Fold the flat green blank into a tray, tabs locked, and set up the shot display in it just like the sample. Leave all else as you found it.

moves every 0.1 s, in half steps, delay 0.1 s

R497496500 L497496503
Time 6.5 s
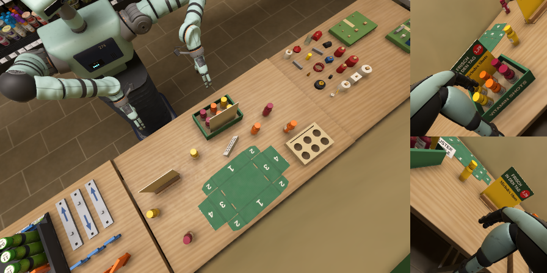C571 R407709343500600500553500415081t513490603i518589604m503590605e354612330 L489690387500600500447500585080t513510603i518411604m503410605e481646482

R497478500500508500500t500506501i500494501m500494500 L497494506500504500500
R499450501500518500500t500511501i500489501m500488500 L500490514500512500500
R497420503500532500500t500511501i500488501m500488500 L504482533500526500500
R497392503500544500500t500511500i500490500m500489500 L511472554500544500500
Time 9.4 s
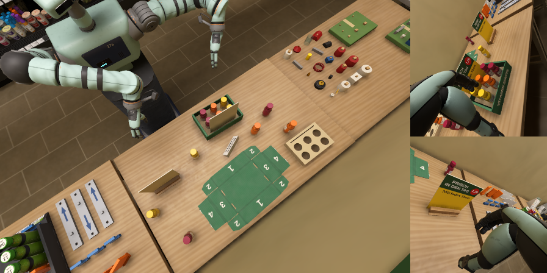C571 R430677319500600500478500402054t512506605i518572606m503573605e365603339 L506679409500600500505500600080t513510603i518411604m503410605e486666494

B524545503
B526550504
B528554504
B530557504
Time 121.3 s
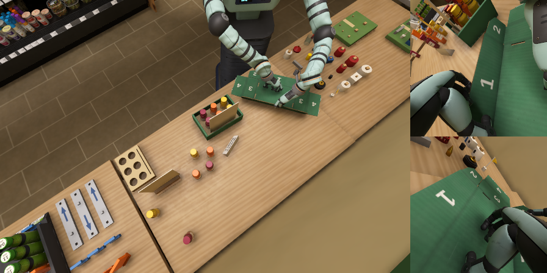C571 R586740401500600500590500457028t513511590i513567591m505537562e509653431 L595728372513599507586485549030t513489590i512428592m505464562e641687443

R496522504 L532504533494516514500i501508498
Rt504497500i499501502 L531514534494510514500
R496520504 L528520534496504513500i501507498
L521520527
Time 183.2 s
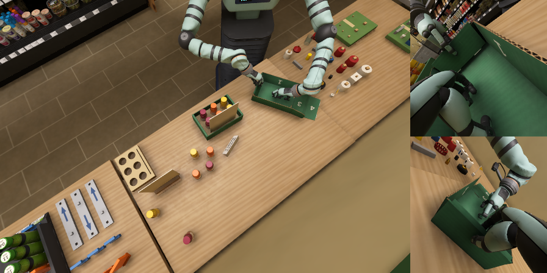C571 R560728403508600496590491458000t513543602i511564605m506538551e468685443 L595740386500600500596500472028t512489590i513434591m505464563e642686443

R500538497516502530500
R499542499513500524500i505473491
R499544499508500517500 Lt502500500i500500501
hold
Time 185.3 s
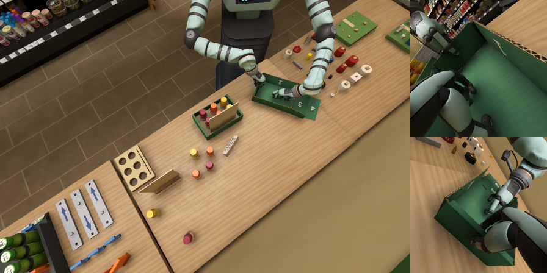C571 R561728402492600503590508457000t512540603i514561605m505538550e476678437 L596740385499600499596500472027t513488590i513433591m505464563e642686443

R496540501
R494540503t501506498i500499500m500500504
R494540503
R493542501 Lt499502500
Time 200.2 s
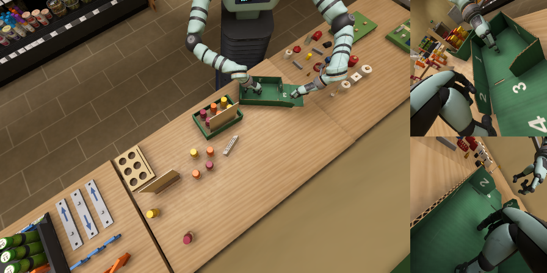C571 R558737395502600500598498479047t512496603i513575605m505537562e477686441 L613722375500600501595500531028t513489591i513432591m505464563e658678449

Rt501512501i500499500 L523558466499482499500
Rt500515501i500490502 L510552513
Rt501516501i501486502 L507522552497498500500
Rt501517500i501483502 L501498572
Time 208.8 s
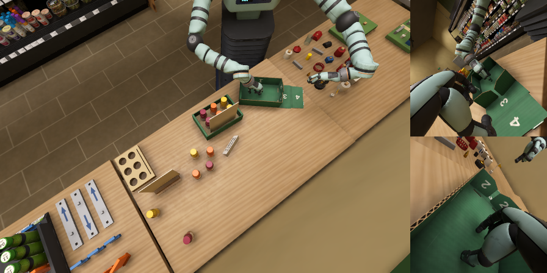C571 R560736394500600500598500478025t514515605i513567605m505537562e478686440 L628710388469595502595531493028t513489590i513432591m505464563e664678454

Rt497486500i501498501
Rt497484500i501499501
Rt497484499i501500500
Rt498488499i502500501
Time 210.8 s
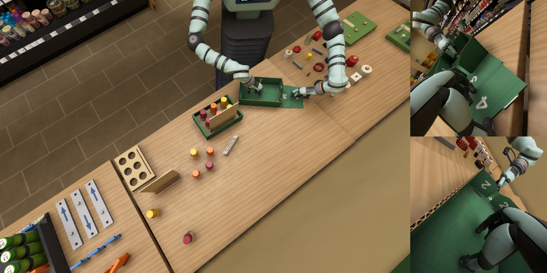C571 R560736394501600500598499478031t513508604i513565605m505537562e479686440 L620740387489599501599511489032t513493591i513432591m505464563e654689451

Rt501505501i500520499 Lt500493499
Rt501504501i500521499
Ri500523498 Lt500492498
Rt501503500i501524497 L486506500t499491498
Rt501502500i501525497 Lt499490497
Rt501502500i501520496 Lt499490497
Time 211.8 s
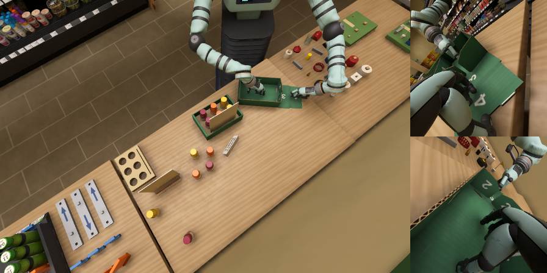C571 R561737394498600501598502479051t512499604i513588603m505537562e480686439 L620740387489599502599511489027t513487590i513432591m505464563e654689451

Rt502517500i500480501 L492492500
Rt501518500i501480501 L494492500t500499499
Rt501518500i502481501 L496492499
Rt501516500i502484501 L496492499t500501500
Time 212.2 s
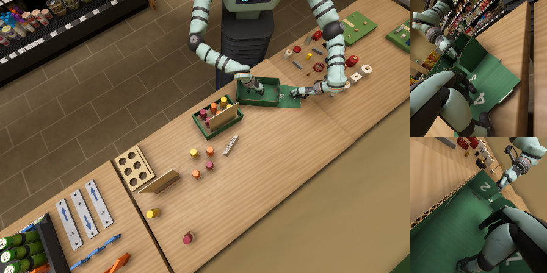C571 R561737394499600500598501478040t513504604i511576604m505537562e480686440 L619739387488599502599512489024t513484589i513432591m505464563e654689451

Ri502487500 L496490499t500502500
Ri502491500 L497490500
Rt501505500i502494500 L499490499t500503501
Rt501503500i502497501 L499488499t500503501
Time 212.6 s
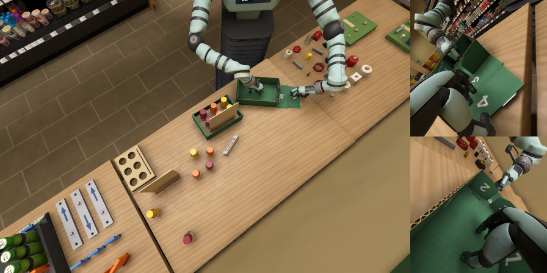C571 R561736394500600500598500478024t513514604i513564605m505537562e480686440 L618737387488599502599512488025t513486590i513432591m505464563e654689451

Rt500501500i501500501 L497486500
Rt500499500i500502501 L496484499
Rt499497500i500505501 L496484499
Rt498495501i500507502 L494486500
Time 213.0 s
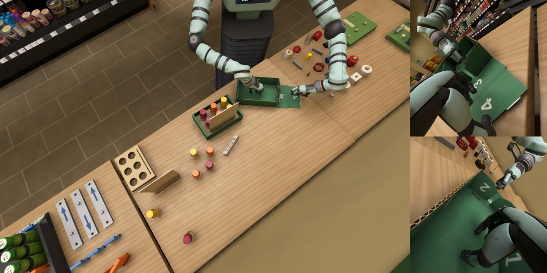C571 R561736394500600500598500478022t515515604i514562605m505537562e480686440 L618734387488599502599512489028t513489590i513432591m505464563e655688451

Rt498493501i500509501 L496492499
Rt498492501i500511501 L499496499
Rt497490501i499513501
Rt496488501i499515501 L499500499
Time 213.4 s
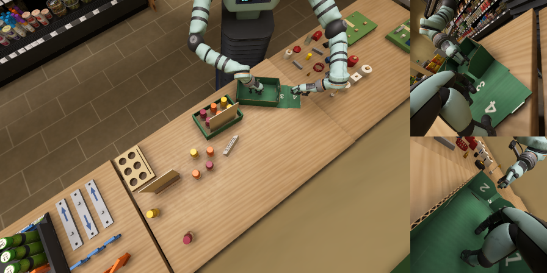C571 R561736394501600500598499478022t515515604i514562605m505537562e480686440 L617732387488599502599512489028t513489590i513432591m505464563e656687451

Rt496486500i499517500
Rt496484500i499519500
Rt496483499i499520499 L500500497
Rt496484499i499522499 L501502496
Rt497485499i499523498
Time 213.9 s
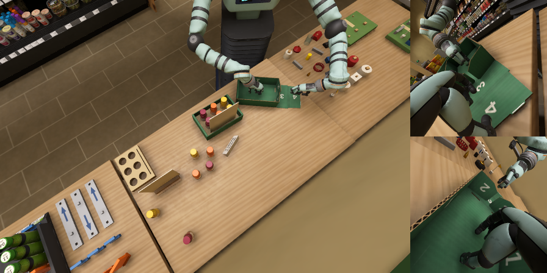C571 R561736394500600500598500478027t513510605i513563605m505537562e479686440 L617732387488599502599512489028t513489590i513432591m505464563e656687451

Ri499524498
Rt501503500i499524497 L501500499
Rt503509500i499524497
R501522501t503510501i499525497 L506500500
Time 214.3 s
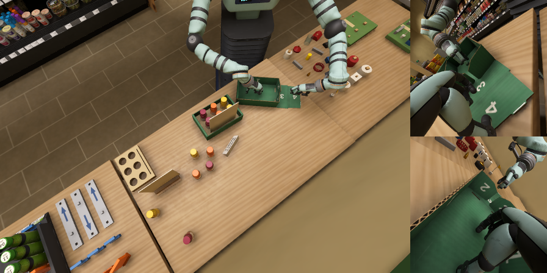C571 R560736394502600500598498479042t510497604i514567605m505537562e479687440 L617733387488599502599512489028t513489590i513432591m505464563e656687451

R500504503t503512501i499507499 L510496501
R496476504t504514500i500488502 L513490507500500503500
R490444501499498496500t503514500i500483503 L516484513
R477422503500496497500t501503500 L518482518500500503500
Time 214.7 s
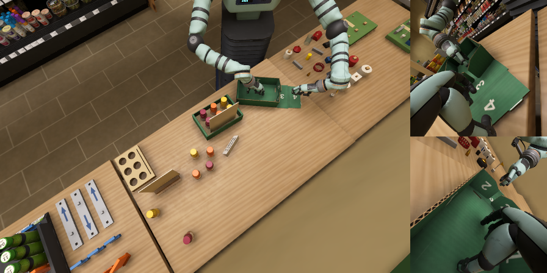C571 R560735394498600501598502479043t513506604i512586604m505537562e479685439 L619732387487599502599513489028t513489590i513432591m505464563e658687452

R459414504t499498500 L520482520501500504500
R435430506500498500500t499496500i500497500 L520486517500500506500
R409466508t499497500 L520492517500500506500
R411506510 L518498518501500507500
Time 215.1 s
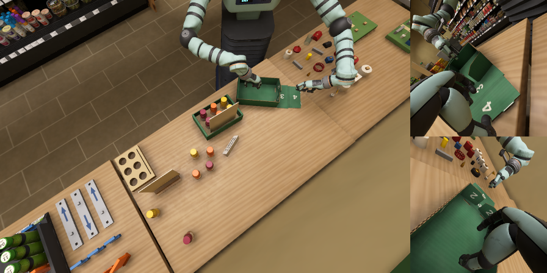C571 R551719395499600500598501481034t513508604i513573606m505537562e469676439 L624729390484599502598516489028t513489590i513432591m505464563e662686456

R441542508 L517502520501500507500
R477550503 L518508521501500507500
R506528500 L517512523501500507500
R523508500 L514512520501500507500
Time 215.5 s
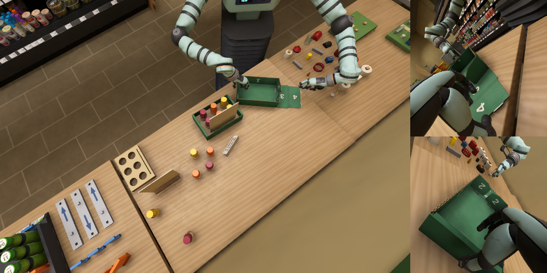C571 R538725396499600501598501481035t513507604i513572605m505537562e460679445 L628729394479598503597521489028t513489590i513432591m505464563e665687460

R531500500 L510508516500502506500
R531498497 L504506510501500504500
R530498499 L500502506
R523500500 L499498504500500500500
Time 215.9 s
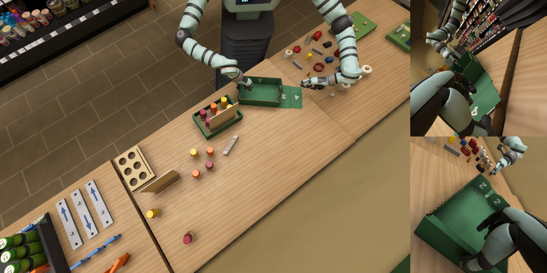C571 R545726395499600501598501481035t513506604i513572605m505537562e465680442 L630732397475597503596526489028t513489590i513432591m505464563e666689462

R513498501
R501494501
R493488501
R500474503
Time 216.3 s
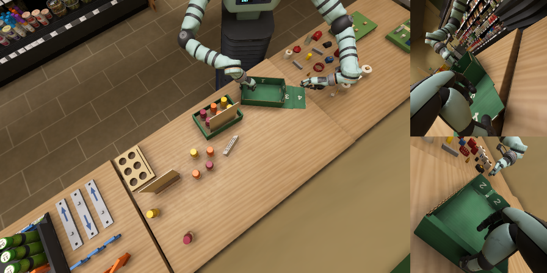C571 R548726395499600501598502481036t512506604i513572605m505537562e468680441 L630732397474597503596526489028t513489590i513432591m505464563e667689462

R527454501500502500500
R557464500500506500500 L499498501
R578510499500508500500
R571552500499506499500
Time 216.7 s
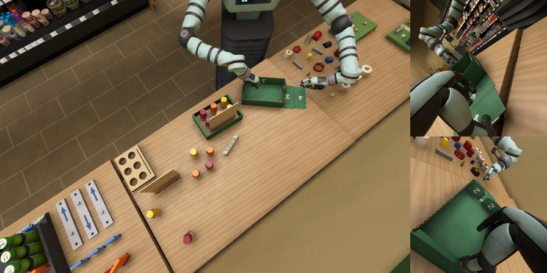C571 R554720394499600501598502479036t513506604i513572605m505537562e472676438 L630732397475597504596526489028t513489590i513432591m505464563e667689462

R538576501
R510574501
R497550503
R496528504
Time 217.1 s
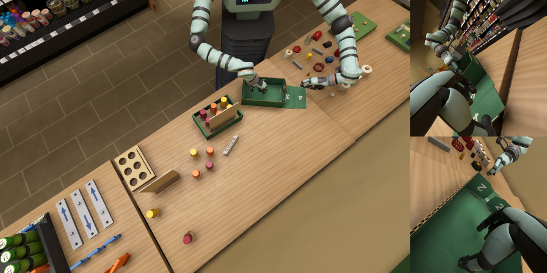C571 R564734394499600501597501476036t513506604i513572605m505537562e481684438 L630732397474597504596526489028t513489590i513432591m505464563e666689462

R499518504
R497520503
Ri501501500
hold
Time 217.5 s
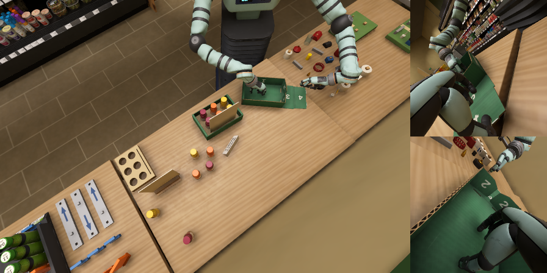C571 R564736394500600500597500476036t512506604i512571605m505537562e482686439 L630732398474597503596526489028t513489590i513432591m505464563e666689462

R496520501t501501501i502501501
Rt501502501i502502501
hold
hold
L499496501
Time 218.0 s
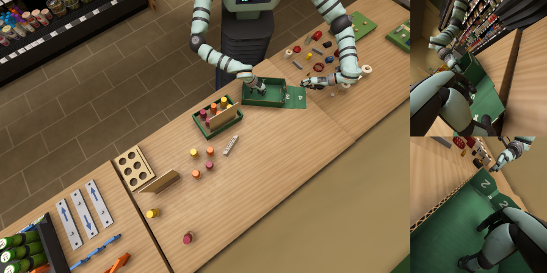C571 R564736394500600500597500476036t513506605i512571605m505537562e482686439 L630732398474597503596526489028t513489590i513432591m505464563e666689462

Rt500502500
Ri501503501 L500496500
hold
R497522503t500503500
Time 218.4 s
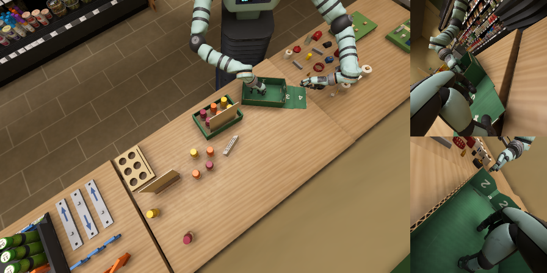C571 R564736394500600500597500476035t513506605i512571605m505537562e482686439 L630732398474597503596526489028t513489590i513432591m505464563e666689462

Ri502503500
L496508501500500503500
L493520504
Ri502503500 L493532504500500506500
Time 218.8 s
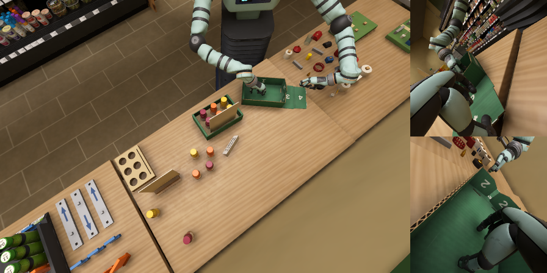C571 R564736394500600500597500476036t513506604i513571605m505537562e482686439 L630733398473596503596527489028t513489590i513432591m505464563e666690462

L494536503501500507500
L494532500501500507500
Ri502504500 L494524500500500506500
Ri501504501 L490512501
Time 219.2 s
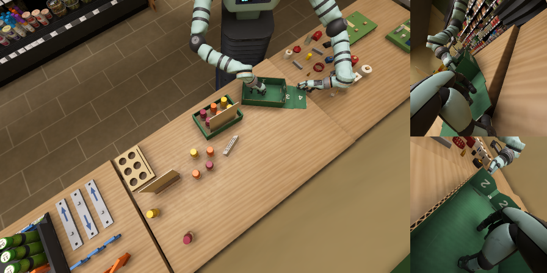C571 R564736394500600500597500476036t513506604i513571605m505537562e482686439 L628741399468595504594532489028t513489590i513432591m505464563e663694462

L486502503
L483498503
Rt499504500 L483498500
L487494499501500499500e503494497
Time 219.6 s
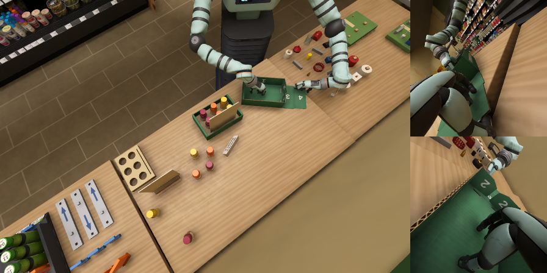C571 R564736394501600500597499476035t513506604i513571606m505537562e482686439 L625742399468595504594532489028t513489590i513432591m505464563e662695463

Re507500499 L492488500500500497500
L497482500500500494500
Ri501505500 L497476500500500492500
L496472496500500492500
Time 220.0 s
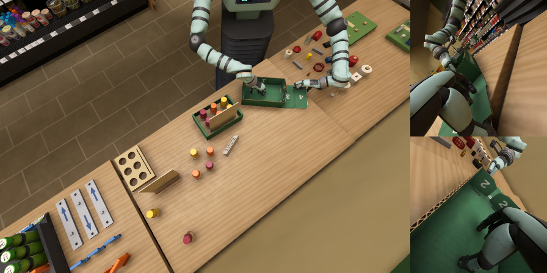C571 R564736394501600500597499476035t513506604i513571606m505537562e481685439 L624739399471596504595529489028t513489591i513432591m505464563e663693463

L494470494499500493500
L494480494499500496500
L499492496500500497500
Rt499503501
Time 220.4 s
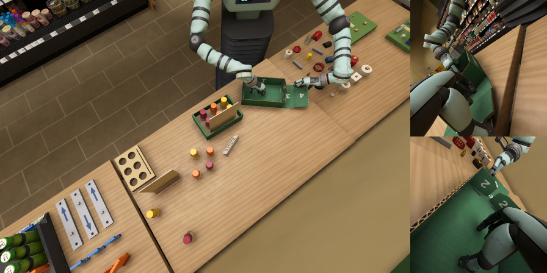C571 R564736394501600500597499476035t513507604i513572606m505537562e482685439 L623734399476597503596524489029t513489591i513432591m505464563e665691462

hold
Ri502505499
hold
Ri501505499
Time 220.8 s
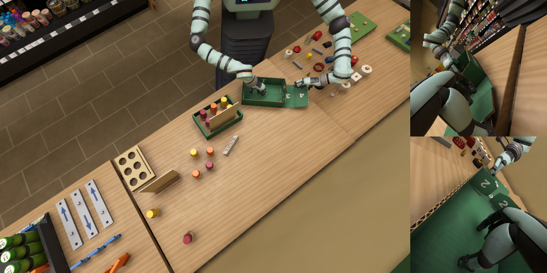C571 R564736394500600500597500476036t513506605i513572605m505537562e482685439 L623734398476597503596524489029t513489591i513432591m505464563e665691462

L500500500t499499499
Rt499504500
hold
Lt499500500
Ri501504501
Ri500504501 L494488497
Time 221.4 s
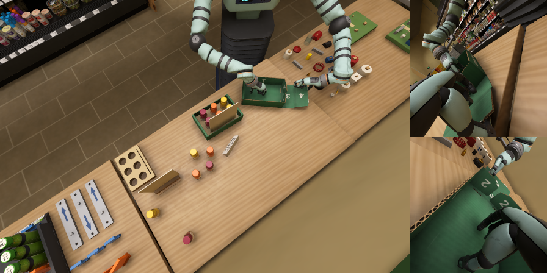C571 R564736394499600500597501476036t513506605i513573604m505537562e482685439 L623735398476597503596524489028t513488590i513432591m505464563e665691462

Rt499504499 L486470494500498494500t500501500
Ri500504501 L477456489499496493500
L468452484
L458450483
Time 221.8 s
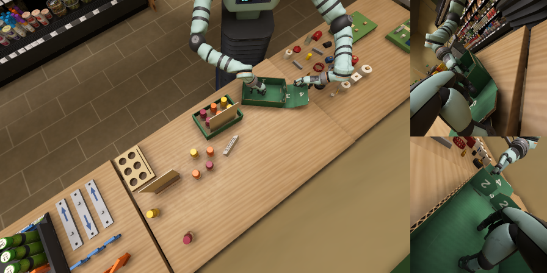C571 R564736394500600500597500476036t512506604i513573605m505537562e482685439 L620729397479598502597521490029t513489591i513432591m505464563e666688461

Ri501503500 L449452480501502501500
L445456479501500507500
Rt500503501 L441462480503500511500
L438468483501500513500
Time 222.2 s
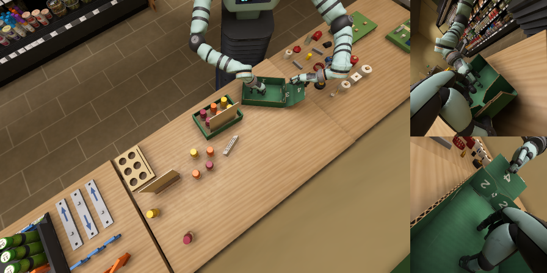C571 R564736394501600500597499476035t512507604i513573606m505537562e481686439 L610719393477597503597523490029t513490591i513432591m505464563e662685456

L434476484500500514500t499499500
L431488490500500514500
Ri500503500 L429500494501500513500
L432510497501500513500
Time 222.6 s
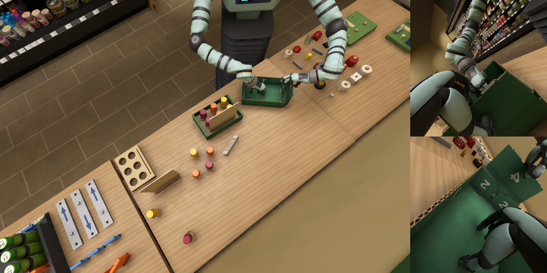C571 R564736394500600500597500476035t512507605i513572606m505537562e482685439 L595714390468595504594532490029t513489591i513432591m505464563e655687451

Rt500502500 L439520501501500513500t499498499
L452522503501500510500
L476510501
L508486497500500500500
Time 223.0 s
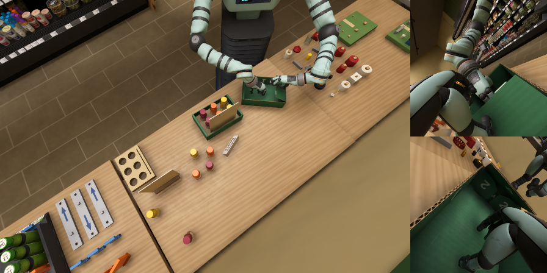C571 R564736394500600500597500476035t512507604i513572605m505537562e482685439 L582717391460592505591540491028t512489590i513432591m505463563e649691449

L547452493499500496500
L576438492499500493500
L592452490500498494500
L600474487500498494500t501501500
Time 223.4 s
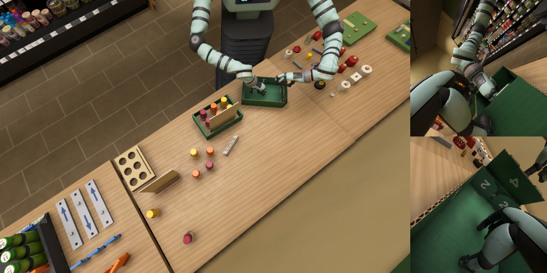C571 R564736394500600500597500476035t512507604i513572605m505537562e482685439 L590709390463593504592537491027t512488590i513432591m505464563e654686449

L606490487500498494500
L608502489501498493500
Rt501501501 L609514490
Ri501502500 L599520492500500494500
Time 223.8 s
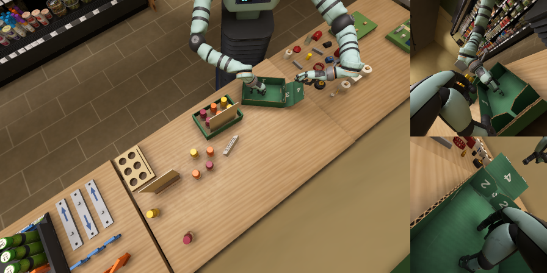C571 R564736394500600500597500476035t512507604i513572605m505537562e482685439 L613706387467594503594533492028t513488590i513432591m505464563e661680451

L576518492
L548512494
Rt501502500i500503500 L518506499
R496522504501500501500 Le494506497
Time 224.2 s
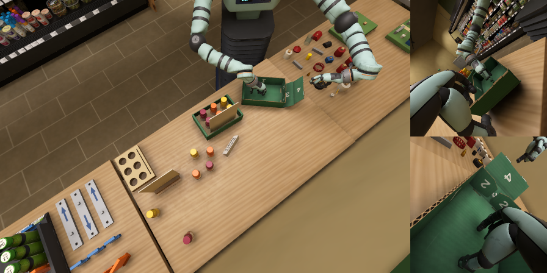C571 R564736394500600500597500476035t513506605i513571605m505537562e482685439 L631709385468595503594532492028t513488590i513432591m505464563e662677451

hold
hold
L500498500
Lt500501501i500500501
Lt501503506i499496507
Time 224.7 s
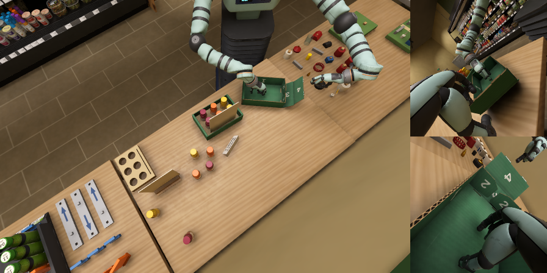C571 R564736394500600500597500476035t512507605i513572605m505537562e482685439 L631710386469595503595531492028t513489590i513432591m505464563e661678451

Lt503510511i499488512
Lt500516512i500485511
Rt502501500 Lt498518507i501485505
Lt498513502i501491501
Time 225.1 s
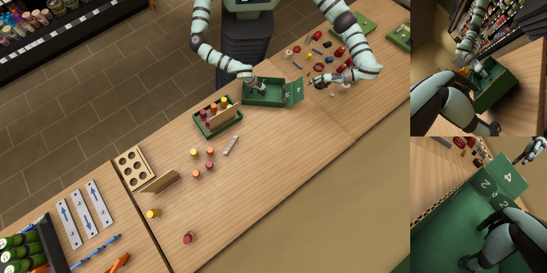C571 R564736394500600500597500476035t512507605i513572605m505537562e482685439 L631710386469595503595531492048t515501603i512417604m505464563e661678451

Lt499506500
Lt500502500
hold
L504510499t500491501i500505501
L513532496501502504500t500489501i500510502e475516486
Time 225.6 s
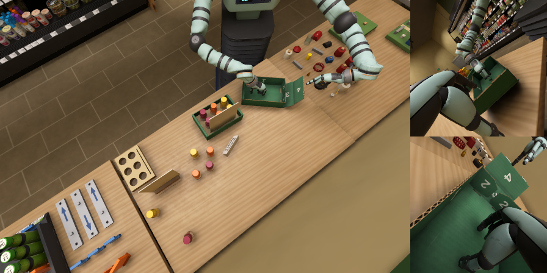C571 R564736394500600500597500476035t512507604i513572605m505537562e482685439 L631710386469595503595531492060t513510603i513411604m505464563e661678451

L510548496500502508500t500488501i500511501e462528482
Rt503501500 L490556499500500508500t500488500i500513500e465532490
L467546504501500510500t500488500i500511500e476532499
L448524507503500511500t500493500
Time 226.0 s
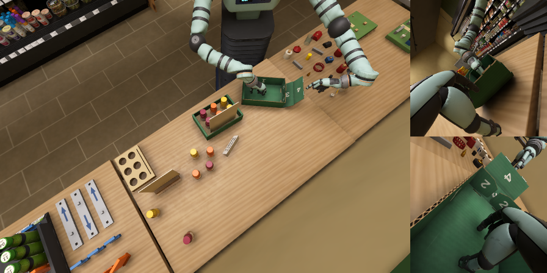C571 R564736394500600500597500476035t512506604i513572605m505537562e482685439 L632719385464593503593536492041t513497605i513424605m505464563e655683449

L438506508501500513500t500492500i500508500m500500499
L432500508501500513500t499500500i500501500
L432496508500500511500t500501500i500501500
Ri501503501 L439494507500500508500t501489498i501513498m500500499
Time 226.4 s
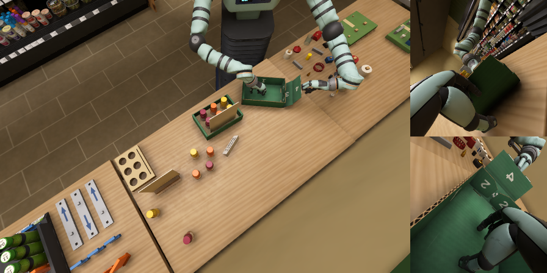C571 R564736394500600500597500476035t512506604i513572605m505537562e482685439 L619722387456590505589545492027t513488605i513433605m505464562e653690451

Rt503502501 L446496506500500506500t502477495i502524495m500500497
L453496504t502473493i503525493
L459500504501500499500t499507501i499488502m500500501
Ri500503500 L462506504501500493500i498476504m500500502
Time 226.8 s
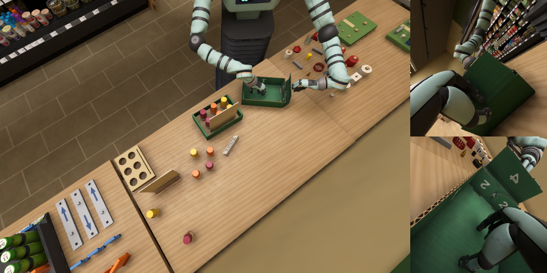C571 R564736394501600500597499476035t513507604i513572606m505537562e482685439 L607721388452588504587548492000t514470601i515454601m505464560e651695453

L466508503497500486500i497472504
R497522503 L469510503497500477500i497476501m500500501
Rt503502500 L472516503499500473500i497472502m500500501
L475520503499500473500i496468502
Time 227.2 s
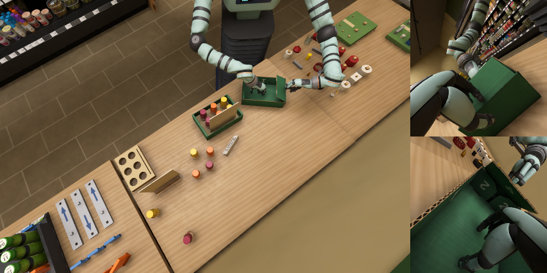C571 R564736394500600500597500476035t512506605i512571606m505537562e482685439 L601722389462592503592538492016t512485604i514449602m505464562e650696453

Ri501506500 L477522503499500473500t500501500i496465501
L490514499497500472500i499489498
L500510500497500477500i501500500
Ri500503500 L503506500500500489500i501506501
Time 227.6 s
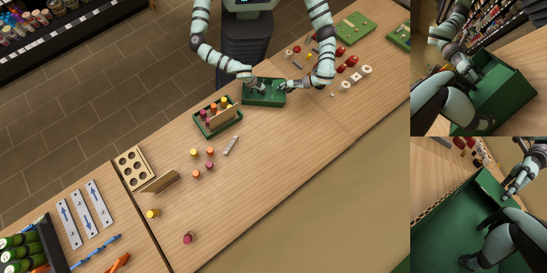C571 R564736394500600500597500476034t514508604i513573606m505537562e482685439 L597726389481598502598519491034t512486604i510416603m505464562e649695452

Li501510502
Rt502499500 L501500499i501512502
Rt501499500 Li502515502
Ri499502500 Li502515501
